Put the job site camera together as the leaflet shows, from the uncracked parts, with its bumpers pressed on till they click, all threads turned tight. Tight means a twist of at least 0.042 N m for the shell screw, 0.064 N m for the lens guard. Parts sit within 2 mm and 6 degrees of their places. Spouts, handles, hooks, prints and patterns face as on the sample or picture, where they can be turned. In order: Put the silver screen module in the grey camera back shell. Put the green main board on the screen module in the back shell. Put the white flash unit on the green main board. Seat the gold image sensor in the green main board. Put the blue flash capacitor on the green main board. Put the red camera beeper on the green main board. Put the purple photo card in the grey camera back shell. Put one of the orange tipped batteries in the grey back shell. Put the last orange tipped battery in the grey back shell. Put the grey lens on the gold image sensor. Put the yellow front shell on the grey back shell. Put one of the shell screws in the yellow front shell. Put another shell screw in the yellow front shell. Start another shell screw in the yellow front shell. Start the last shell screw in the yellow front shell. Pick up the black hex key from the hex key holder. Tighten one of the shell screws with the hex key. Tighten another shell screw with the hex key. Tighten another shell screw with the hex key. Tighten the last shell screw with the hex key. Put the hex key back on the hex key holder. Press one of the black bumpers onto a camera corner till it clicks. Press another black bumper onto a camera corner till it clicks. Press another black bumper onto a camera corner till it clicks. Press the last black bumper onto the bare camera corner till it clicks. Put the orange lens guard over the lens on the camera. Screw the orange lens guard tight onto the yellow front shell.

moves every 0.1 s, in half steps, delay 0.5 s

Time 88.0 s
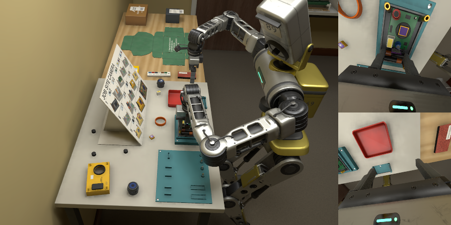C542 R538712552500600500501500600110e585659606 L530731473500600500600500499049e545684403

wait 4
L500498500
L500488500
L499474499
L490450487
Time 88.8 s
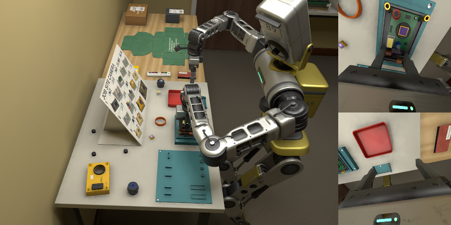C542 R537711552499600500501500600110e585659606 L530731473500600500600500499049e545684402

L478432471
L461440445
L445462424e516468449
L437482413
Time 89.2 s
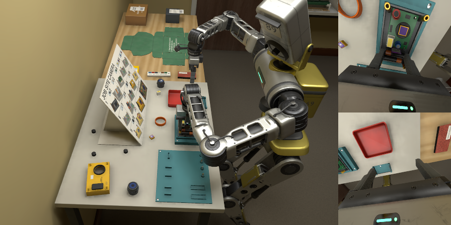C542 R537711552499600500501500600110e585659606 L530730473500600500600500499054e545683402

L435494409
L435500409
L434500408
L434500408
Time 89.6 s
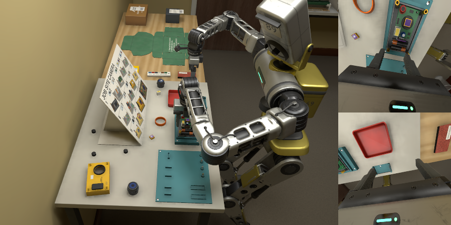C542 R538711552499600500501500600110e585659606 L525718466500600500600500499054e545677398

L434500410
L434500410
L435500409
L435502409
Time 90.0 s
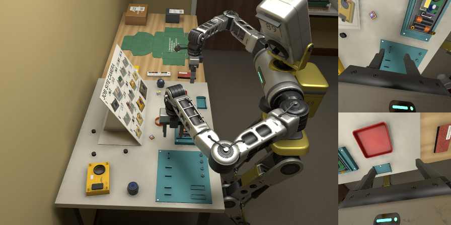C542 R537711552499600500501500600110e585659606 L511716447500600500600500499054e550673387

L434504410
L437518413
L442536422
L458554445
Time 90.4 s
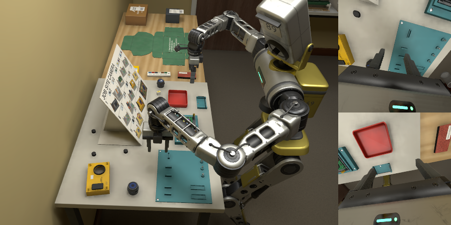C542 R538711552499600500501500600110e585659606 L497716427500600500600500499054e553672383

L477562472
L491542489
hold
L500502503
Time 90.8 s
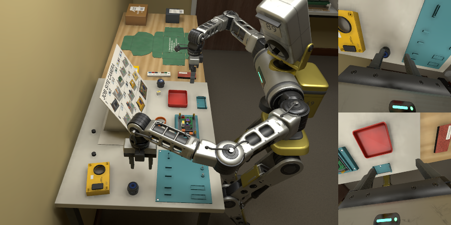C542 R538711552499600500501500600110e585659606 L483717407500600501600500499054e551670386

hold
hold
hold
L499510501500500500493
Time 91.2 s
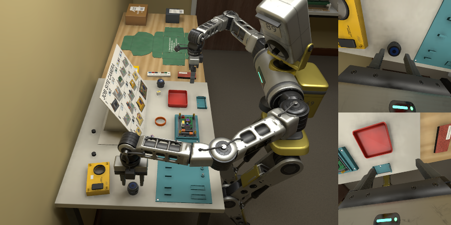C542 R537711552499600500501500600110e585659606 L477728399500600500600500499054e548673391

L499520501
L499526501
L500526500
L500516500e500500500
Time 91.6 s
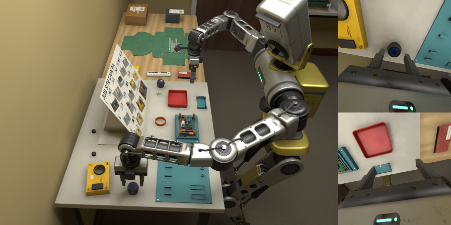C542 R537711552499600500501500600110e585659606 L477729399500600500600500499054e548674391

hold
hold
hold
L500502500500500500484
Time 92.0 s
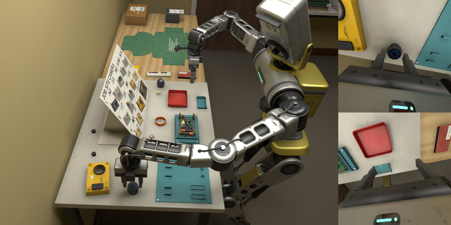C542 R537711552499600500501500600110e585659606 L476732399500600500600500499047e548675391

hold
hold
hold
hold
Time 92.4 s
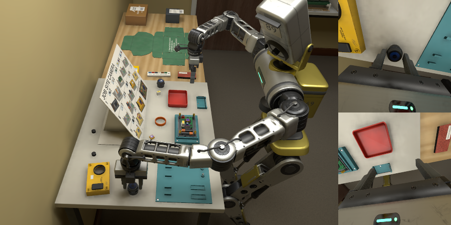C542 R538711552499600500501500600110e585659606 L476734399500600500600500499047e548675391

hold
L500498500
L500488500
L501472501
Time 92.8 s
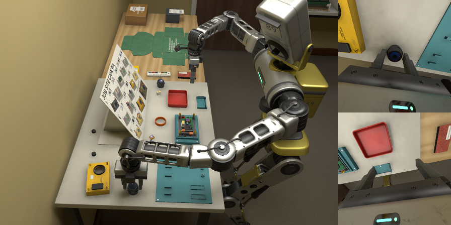C542 R537711552499600500501500600110e585659606 L476734399500600500600500499037e548675391

L506446508
L513426521
L529430548
L543446570
L554468586
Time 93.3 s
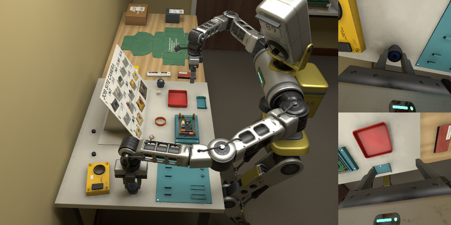C542 R537711552500600500501500600110e585659606 L476733399500600500600500499035e548675391

L556486591e507500490
L558496595
L558498595
L558498595
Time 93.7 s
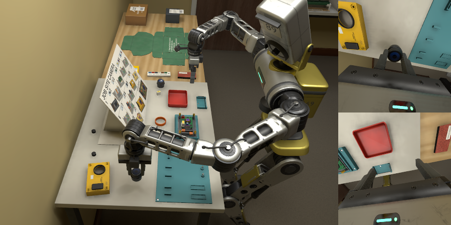C542 R537711552500600500501500600110e585659606 L481719407499600500600501499035e550670387

L558496595
L558496595
L559496594e481504534
L558496593e478500540
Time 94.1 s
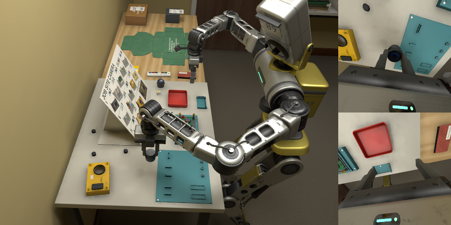C542 R537711552499600500501500600110e585659606 L493715426499600499600501499035e552670385

L556496594e477502547
L556496594e477502553
L558496593e475480557
L558500593e477478561
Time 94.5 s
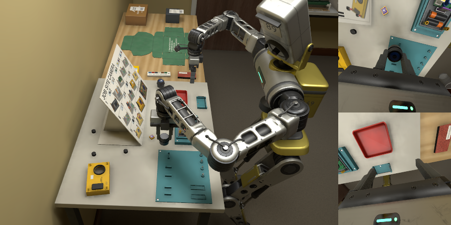C542 R538711552500600500501500600110e585659606 L506714447499600500600501499035e549673389

L556508591
L548526577
L536542557
L519542532
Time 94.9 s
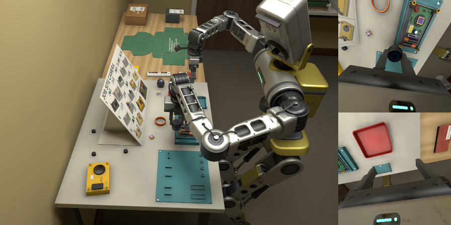C542 R537711552499600500501500600110e585659606 L519714468500600500600500499035e544673399

L506532511
L500516500
hold
hold
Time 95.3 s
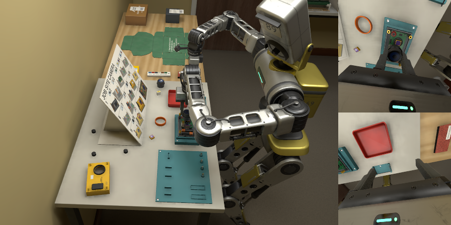C542 R538711552499600500501500600110e585659606 L529716484500600499600500499035e540672413

hold
L500502500
L500506500
L500510500
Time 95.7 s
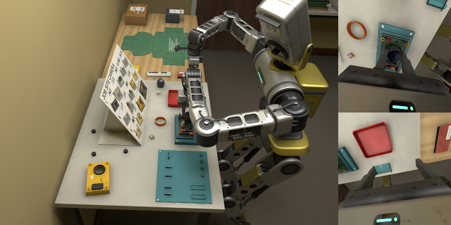C542 R537711552499600500501500600110e585659606 L532723488500600500600500499035e540675417

L500512500
L499508499
L500504500
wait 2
L500500500500500500520
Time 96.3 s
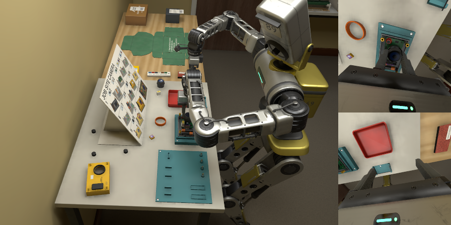C542 R537711552499600500501500600110e585659606 L532724488500600500600500499035e540676417

hold
hold
hold
L500496500
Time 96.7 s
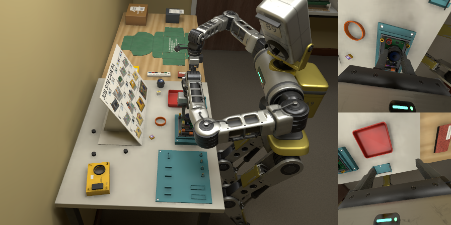C542 R537711552499600500501500600110e585659606 L532726488500600500600500499035e540677416

L500488500
L497476497500502500500
L484460476497512500500
L468452452494522500500
L452464429490532502500
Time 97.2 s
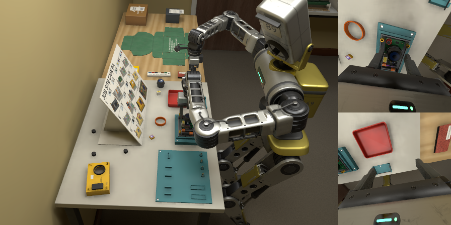C542 R537711552499600500501500600110e585659606 L532726488500600500600500499055e540677417

L444484412486540503500
L438496403482544504500
L435502400479544507500
L434502402479546510500e515474453
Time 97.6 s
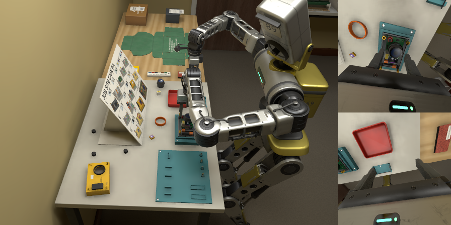C542 R538711552499600500501500600110e585659606 L530720486500600499600500495055e540674415

L434502402476548513500
L432500403476550516500
L431500405478550520500
L429498406478550523500
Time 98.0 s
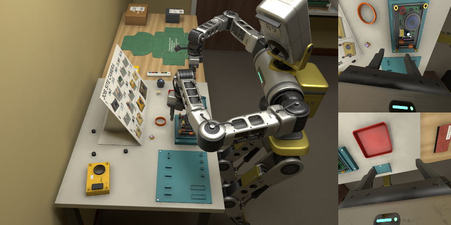C542 R537711552499600500501500600110e585659606 L519715468496599490595500467055e542669405

L429498409478548526500
L424498415482546527500
L417498422483546529500
L404500438486542528500
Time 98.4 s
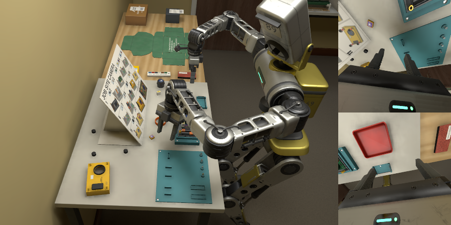C542 R538711552499600500501500600110e585659606 L504716447481595477577500436055e546664394

L396500458490538527500
L389502476495528523500e490508513
L388506492497518514500e467504540
L390516502499510507500
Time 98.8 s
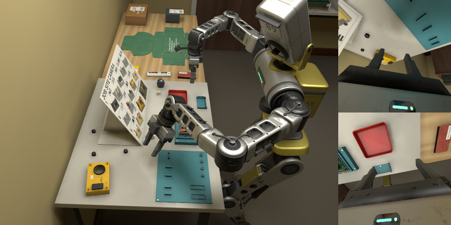C542 R538711552499600500501500600110e585659606 L488716427455586475549500413055e553664381

L397528506
L424542507
L455554506
L479538505
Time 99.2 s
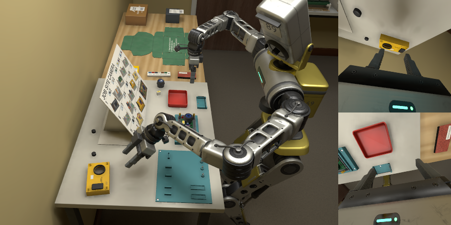C542 R537711552499600500501500600110e585658606 L466715416434573484524500403055e556666378

hold
L500502503
hold
hold
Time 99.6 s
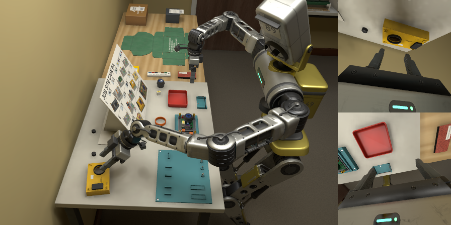C542 R537711552499600500501500600110e585660606 L444721416431571486519499402055e547670393

L499510504500504500500
L496518504500510500500
L496522501
L494522500
